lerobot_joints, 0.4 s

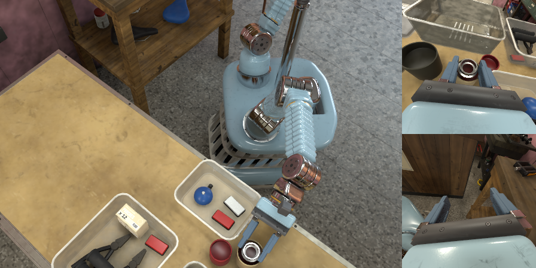R joints -17 -39 -16 115 15 56 104, 340 -270 937, 70 56 -45, 71 -59 38, 94. L joints 42 -5 -35 65 31 46 137, 216 794 1001, 57 70 -44, 78 -63 0, 47. Torso joints 251. Camera 345 1036 1961, -2 -51 -86, -100 4 -1
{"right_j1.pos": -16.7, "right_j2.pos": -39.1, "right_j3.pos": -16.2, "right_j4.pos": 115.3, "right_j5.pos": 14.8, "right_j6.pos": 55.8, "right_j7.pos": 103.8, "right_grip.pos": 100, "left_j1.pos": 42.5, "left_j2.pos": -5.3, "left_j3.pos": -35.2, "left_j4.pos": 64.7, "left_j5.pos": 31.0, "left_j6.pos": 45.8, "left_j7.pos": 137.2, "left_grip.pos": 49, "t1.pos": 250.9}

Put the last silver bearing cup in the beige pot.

{"right_j1.pos": -16.6, "right_j2.pos": -39.1, "right_j3.pos": -16.2, "right_j4.pos": 115.3, "right_j5.pos": 14.8, "right_j6.pos": 55.8, "right_j7.pos": 103.8, "right_grip.pos": 100, "left_j1.pos": 42.5, "left_j2.pos": -5.2, "left_j3.pos": -35.3, "left_j4.pos": 64.9, "left_j5.pos": 31.2, "left_j6.pos": 45.7, "left_j7.pos": 136.9, "left_grip.pos": 65, "t1.pos": 250.9}
